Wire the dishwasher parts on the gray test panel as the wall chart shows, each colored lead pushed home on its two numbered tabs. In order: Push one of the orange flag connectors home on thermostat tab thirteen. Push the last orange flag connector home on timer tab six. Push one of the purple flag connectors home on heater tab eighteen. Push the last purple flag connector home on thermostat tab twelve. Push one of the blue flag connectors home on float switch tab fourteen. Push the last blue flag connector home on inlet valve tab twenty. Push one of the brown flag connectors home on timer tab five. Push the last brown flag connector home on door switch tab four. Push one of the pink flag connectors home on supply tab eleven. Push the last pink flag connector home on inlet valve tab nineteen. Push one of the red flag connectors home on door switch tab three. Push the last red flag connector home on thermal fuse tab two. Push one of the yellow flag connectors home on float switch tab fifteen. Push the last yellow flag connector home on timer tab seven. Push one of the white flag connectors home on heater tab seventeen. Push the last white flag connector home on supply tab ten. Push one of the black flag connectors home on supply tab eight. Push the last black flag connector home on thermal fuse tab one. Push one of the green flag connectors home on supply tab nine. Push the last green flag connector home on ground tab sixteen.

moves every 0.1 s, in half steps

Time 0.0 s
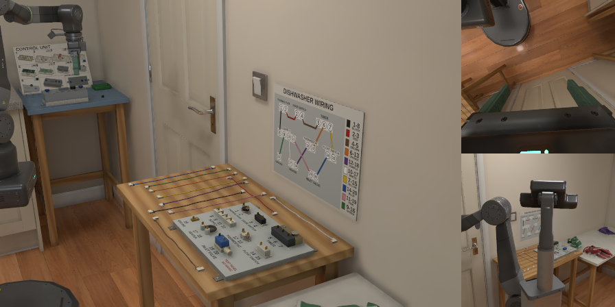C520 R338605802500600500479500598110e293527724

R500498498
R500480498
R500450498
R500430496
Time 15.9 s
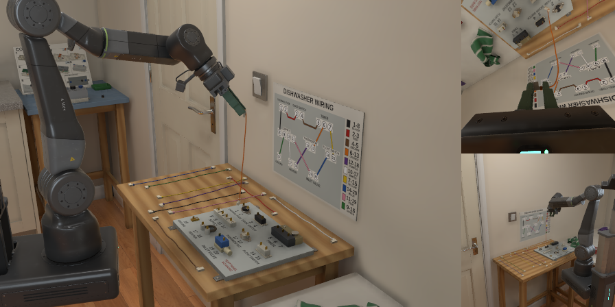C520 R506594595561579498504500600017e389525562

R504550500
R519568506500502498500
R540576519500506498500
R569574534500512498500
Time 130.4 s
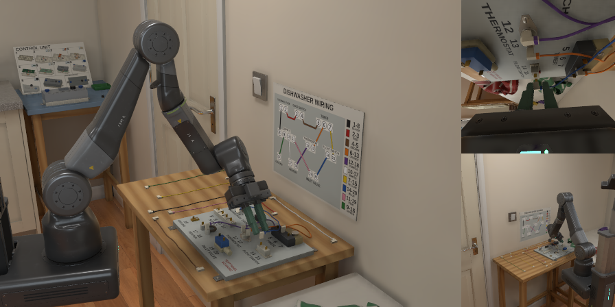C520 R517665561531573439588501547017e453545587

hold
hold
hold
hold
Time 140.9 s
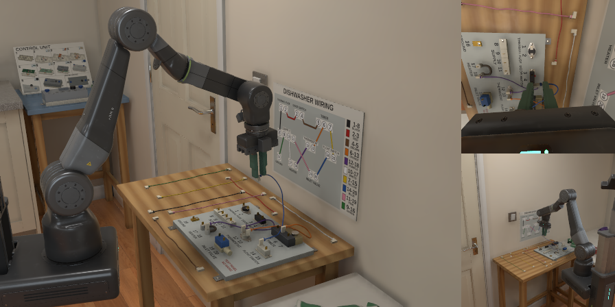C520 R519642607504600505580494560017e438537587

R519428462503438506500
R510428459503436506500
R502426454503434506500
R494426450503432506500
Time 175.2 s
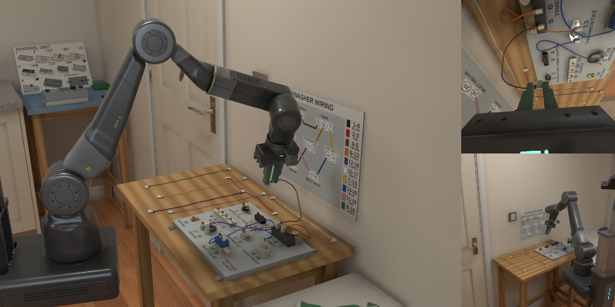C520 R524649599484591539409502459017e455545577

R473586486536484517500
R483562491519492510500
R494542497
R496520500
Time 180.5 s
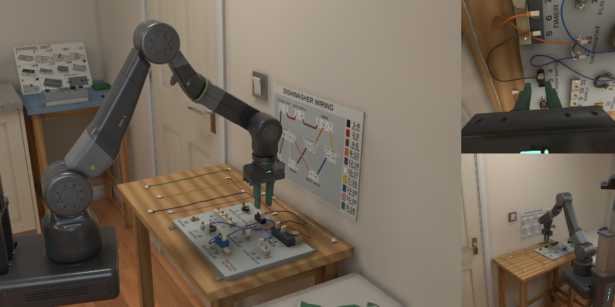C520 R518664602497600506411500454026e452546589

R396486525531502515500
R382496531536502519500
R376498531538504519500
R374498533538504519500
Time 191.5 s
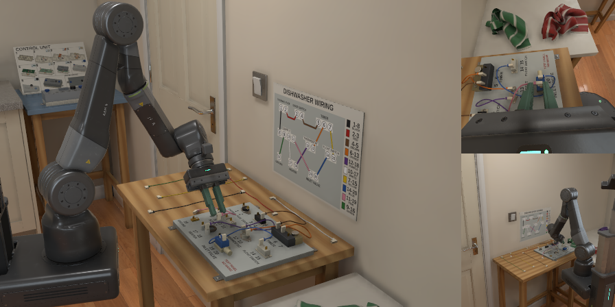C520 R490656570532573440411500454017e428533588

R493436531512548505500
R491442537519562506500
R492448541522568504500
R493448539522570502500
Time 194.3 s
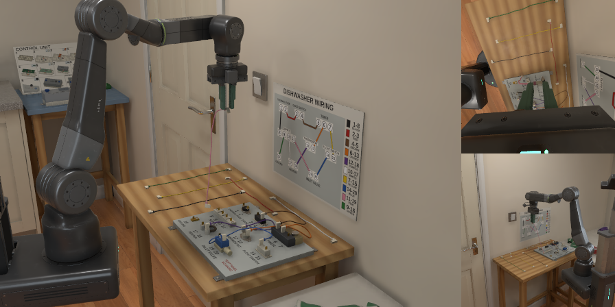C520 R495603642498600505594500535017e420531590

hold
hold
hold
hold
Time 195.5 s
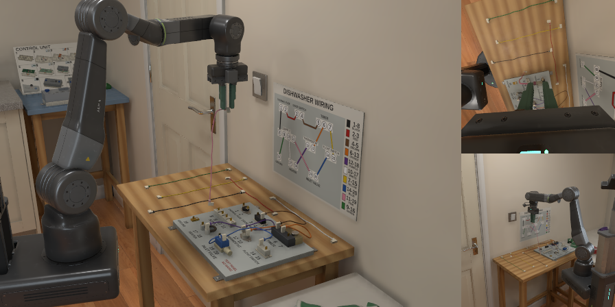C520 R495603642498600505594500535017e420531590

hold
hold
hold
hold
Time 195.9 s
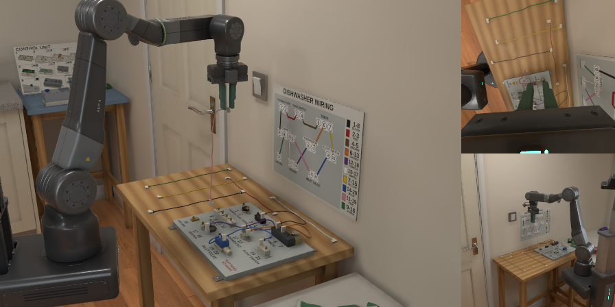C520 R495603642498600505594500535017e420531590

hold
hold
hold
hold
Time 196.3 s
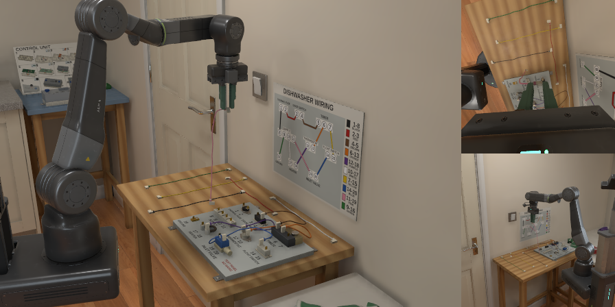C520 R495603642498600505594500535017e420531590

hold
hold
hold
hold
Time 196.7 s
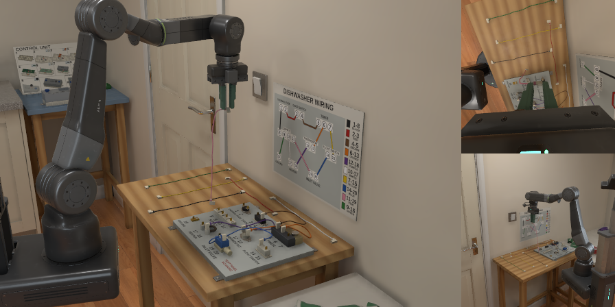C520 R495603642498600505594500535017e420531590

hold
hold
hold
hold
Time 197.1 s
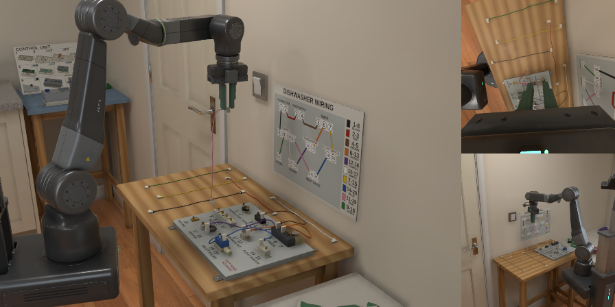C520 R495603642498600505594500535017e420531590

R498520496
R491540493
R472550476502498500500
R448548460506498501500
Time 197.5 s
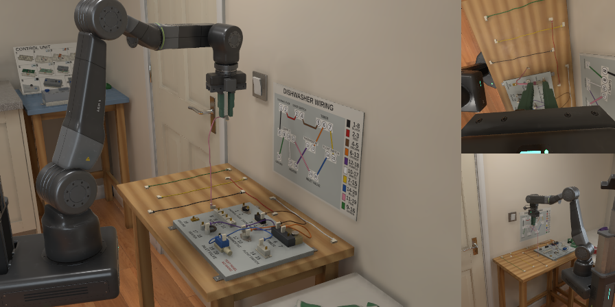C520 R494609641498600505594500535017e418530588

R427546442510498503500
R418548431510498503500
R423552423515498507500
R438558415519496508500
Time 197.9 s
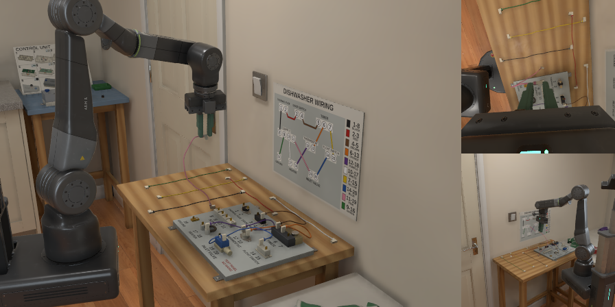C520 R477622626495599514593500537017e406526576

R464562409523494510500
R484562407527494514500
R504560411529494515500
R521560420529494513500
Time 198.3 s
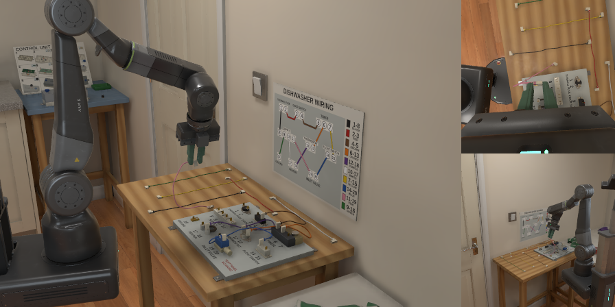C520 R472634609486594531591500540017e408526571

R542566430531492515500
R563572444533492515500
R581572467529492515500
R587568488525494512500
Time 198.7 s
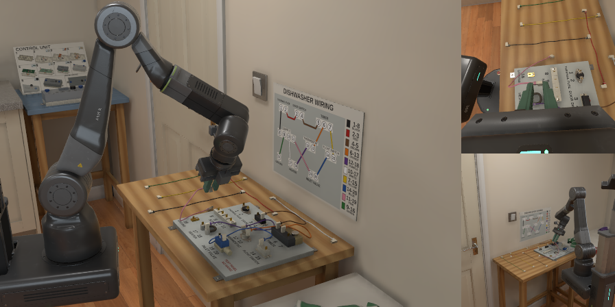C520 R486650595472580554589500546017e438535570

R570566500519496508500
R544562502512498505500
R520550502
R506536501
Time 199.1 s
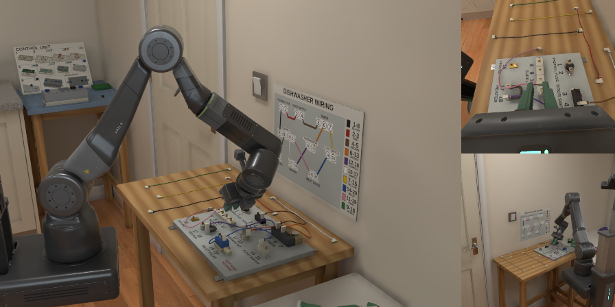C520 R497664595467572561588500548017e459547569

R498518502
R496506500
R498500500
hold
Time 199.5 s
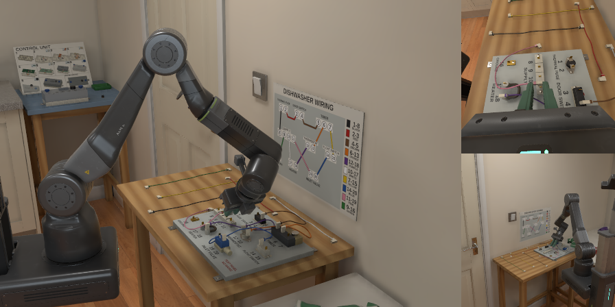C520 R497667595467573561588500548017e461549569

hold
hold
R498498502
hold
R498498502
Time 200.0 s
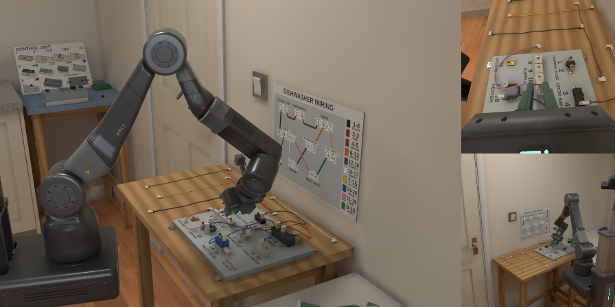C520 R497666595467573560588500548017e461549569

hold
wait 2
R498506498500502500500
R498514496498502500500
R498516496498502500500
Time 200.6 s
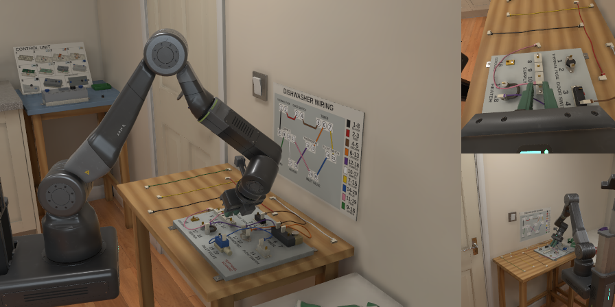C520 R497668595468573560588500547017e461549569

R498514500
R498512500
R498512500
hold
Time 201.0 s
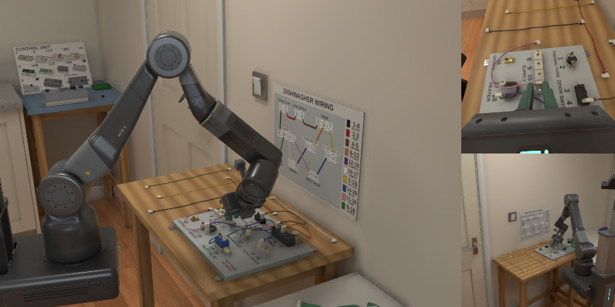C520 R497670595468573561589500546017e463550569

hold
hold
R496504502
R496500502498500500510
R496500502498500500509
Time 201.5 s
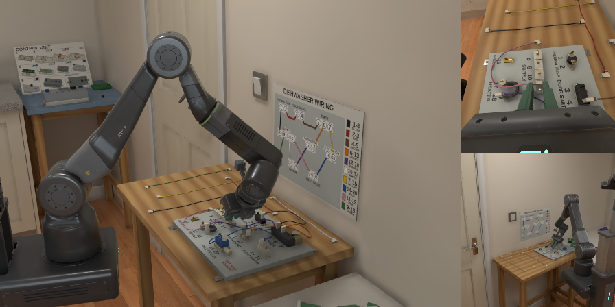C520 R497670595468573561589500546017e463550569

hold
hold
hold
hold
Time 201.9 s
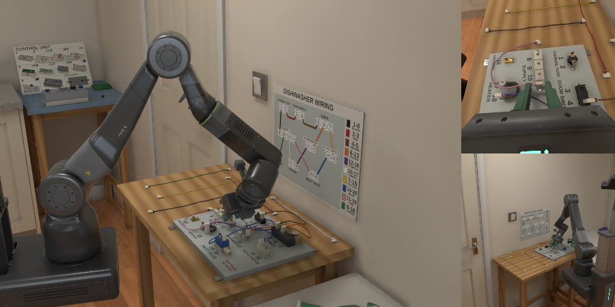C520 R497670595468573560589501546026e463550569

R498498500498500498500
R498494500483500489500
R498488502468500483500
R494482505458500478500
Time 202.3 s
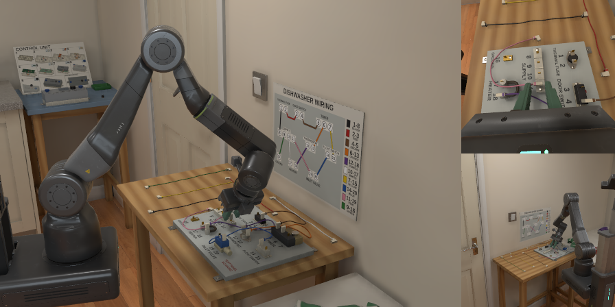C520 R497669595473582551589500546026e457546572

R494484503452500476500
R488492499447498473500
R484500495445498471500
R484500497454500474500
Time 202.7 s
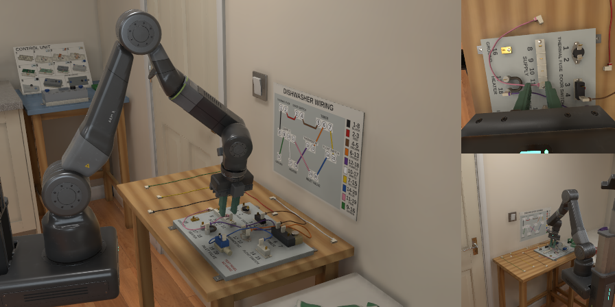C520 R495667595488597521588501547026e441538582

R488500499466500481500
R494506497481500490500
R498512498
R500512498
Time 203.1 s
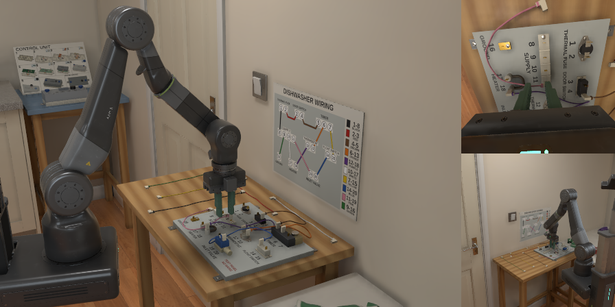C520 R493669595500600500588500547025e438537586

R498512498
R498516498500500500500
R498518498
R498518498
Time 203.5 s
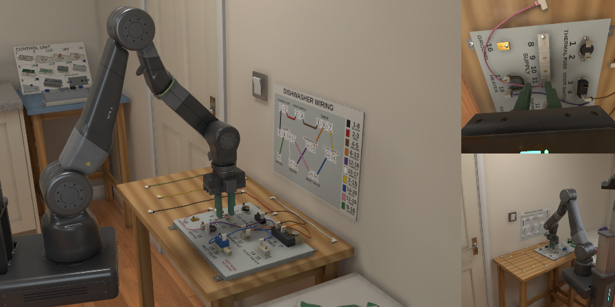C520 R493670595501600500588499547025e438537587

hold
hold
R496488500498500502500
R493468507496498500500
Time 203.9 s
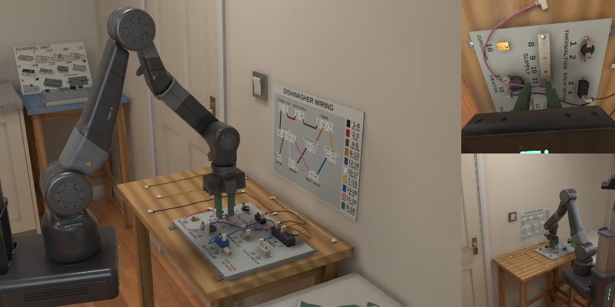C520 R493669595501600500588500547026e437537586

R483464532485492493500
R471476559473484484500
R461488580464478477500
R456496590459476473500
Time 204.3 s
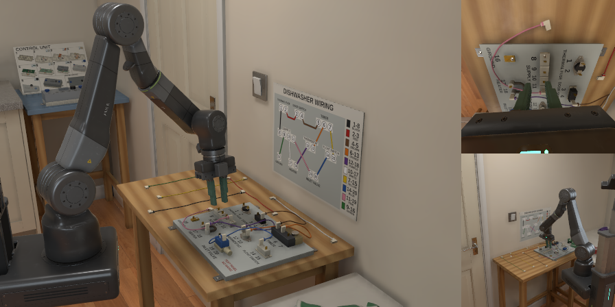C520 R488664606512598482583500556026e428535594

R453508599459474469500
R455518600459472466500
R461532586465476469500
R474544565476482474500
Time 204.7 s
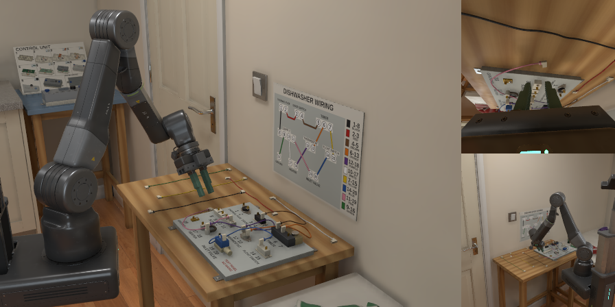C520 R478668627539583460570501571026e422542616

R491546529487490485500
R504538502
R507520491
hold
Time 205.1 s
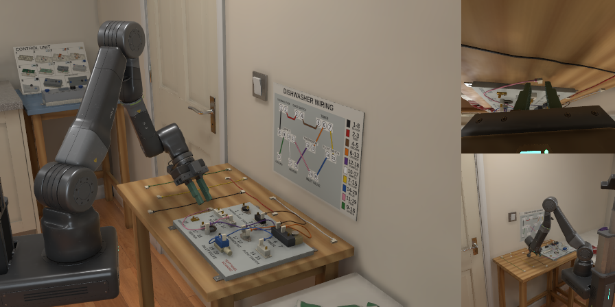C520 R478675631547577456567501574026e424549626

hold
hold
hold
R500500496
R502500496
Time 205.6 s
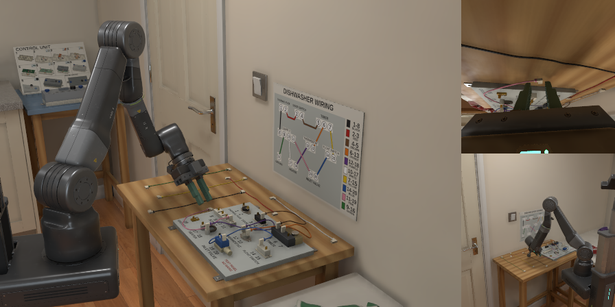C520 R478675631546577457567501574026e424549626

hold
hold
hold
R503506494502504498500
R509512489502510496500
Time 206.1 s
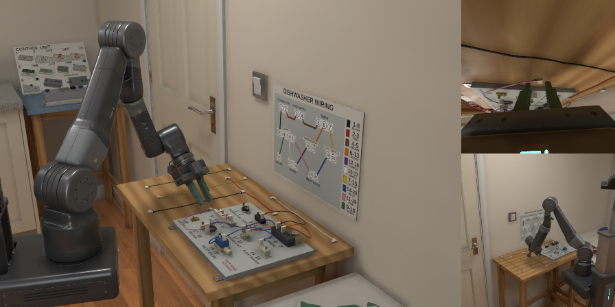C520 R478676630546577456568500573026e424549626

R509514489
R507512491
R505508492500502500500
R503506494
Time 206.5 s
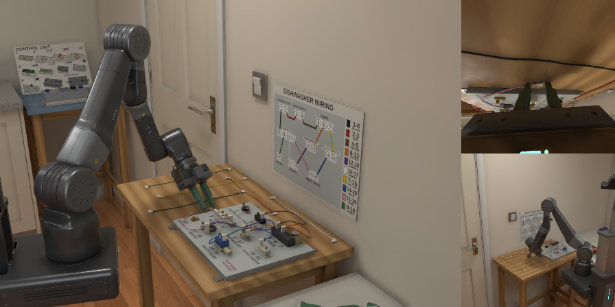C520 R480679629546577455570500571026e427551627

hold
hold
R498498498500500500474
hold
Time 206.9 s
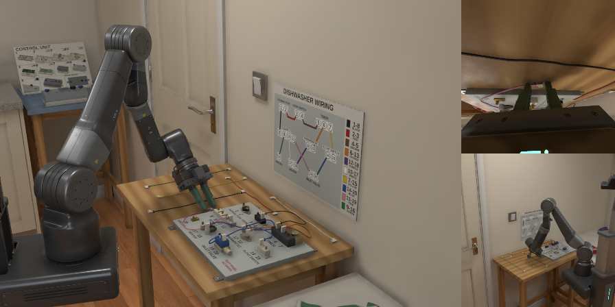C520 R480679628545577454571500570026e427552628

hold
hold
hold
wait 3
R497478494
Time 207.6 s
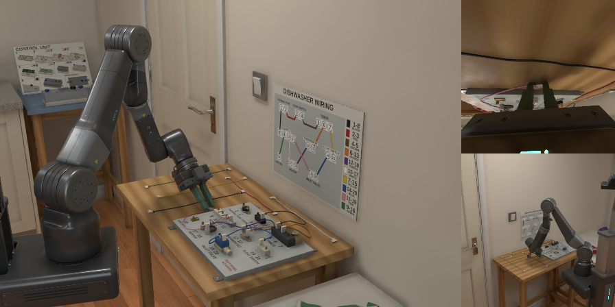C520 R480679628545577454571500570017e427552628

R493454489502500500500
R482432480507500505500
R471420470509502509500
R460408457515506515500
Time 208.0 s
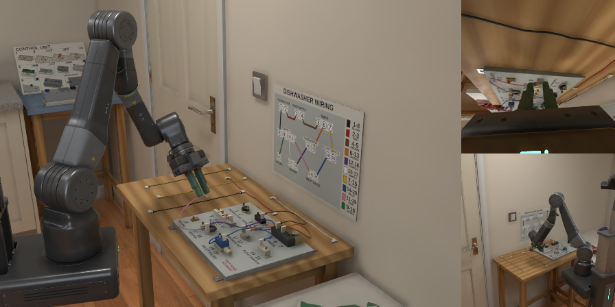C520 R476664624541581459572499570017e420541615

R455402450520508520500
R459398441522508524500
R468398437524508524500
R486398429526508524500
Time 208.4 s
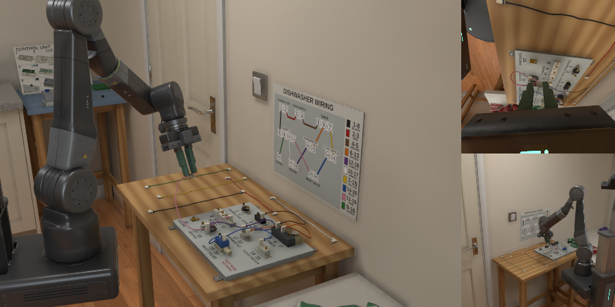C520 R469644613527592471575500566017e405527584

R501400426526508524500
R517404422524508524500
R531410419524506522500
R542420412526508524500
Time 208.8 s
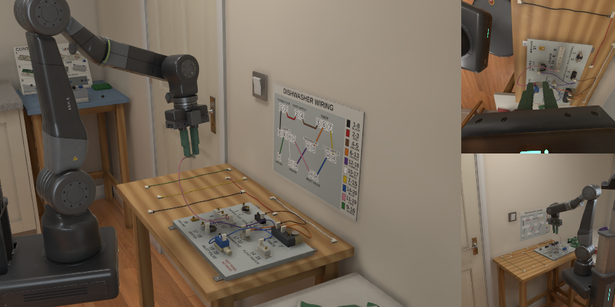C520 R471624596509599489578500562017e393525565

R548434407528508526500
R550468405533508527500
R550504403537510529500
R546542408539510529500
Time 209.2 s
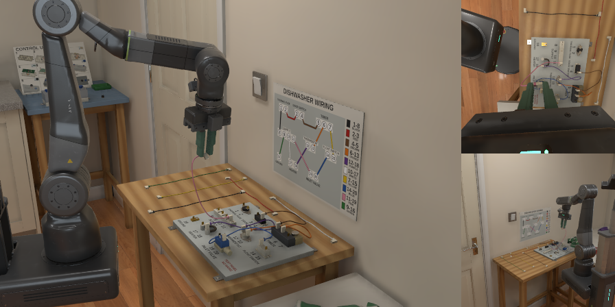C520 R483617573486597519583501556017e401525567

R541574414541510529500
R534594427541510529500
R527604441542510526500
R518610474542510524500
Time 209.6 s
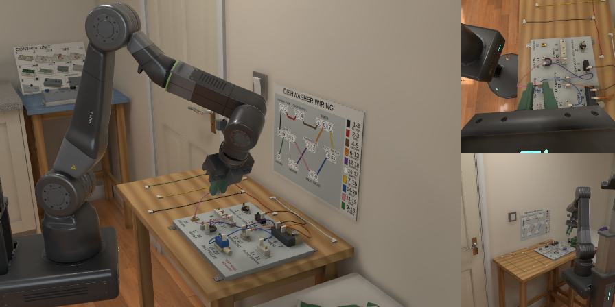C520 R489635560471584546586501551017e433533559

R507610507542510524500
R500596528534508519500
R495580531523506512500
R494560523510502505500
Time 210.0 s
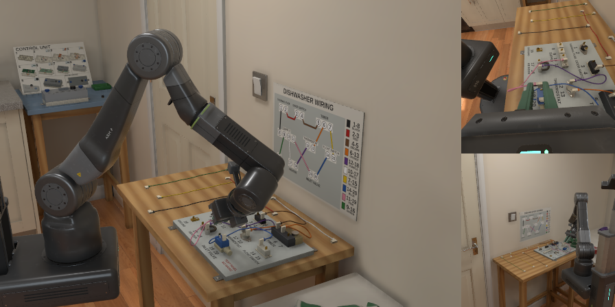C520 R490658564463563568589502546017e457547550

R495542510
R498522502
R498508500
hold
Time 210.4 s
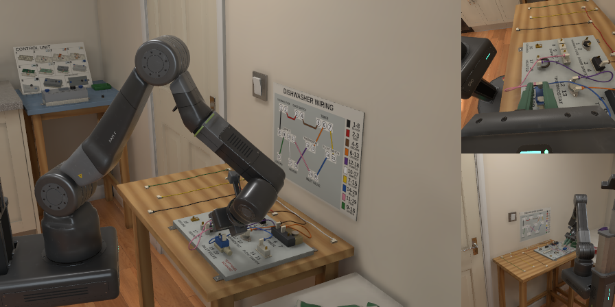C520 R490663565463563568589502547017e461550550

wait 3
R498498502
R496498504
hold
hold
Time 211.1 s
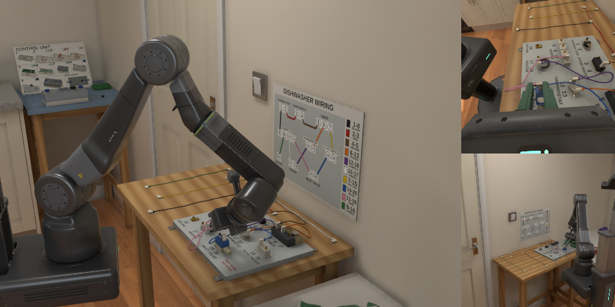C520 R490663565463563568588502547017e461550550

R498498500502500500500
hold
R498502502
R496508502500502498500
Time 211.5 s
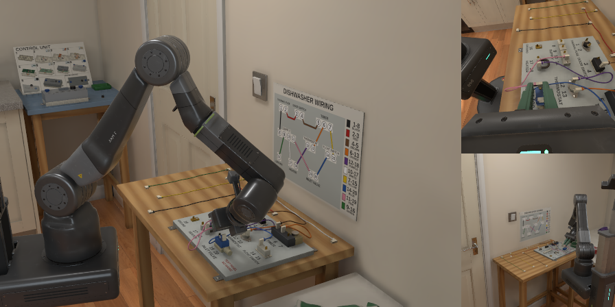C520 R490663565463563569588501547017e461550550

R496512502
R496512500
R498512500
R498512500
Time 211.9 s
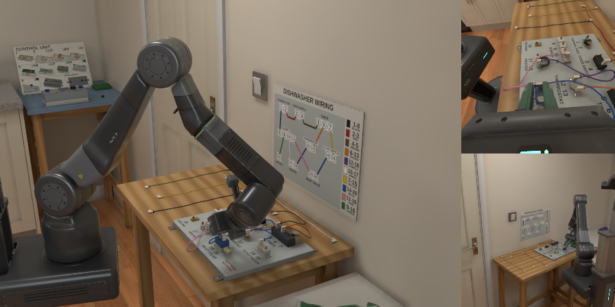C520 R490665565464563569589500546017e463552549

R498512502
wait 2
R498504502
R498500502498500500510
R498500502498500500509
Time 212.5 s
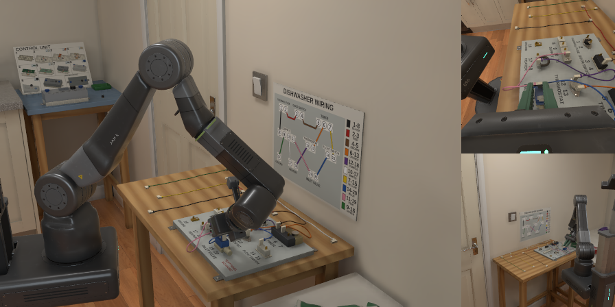C520 R490666565464562570589501546017e463552549

hold
R498500502498500498500
hold
hold
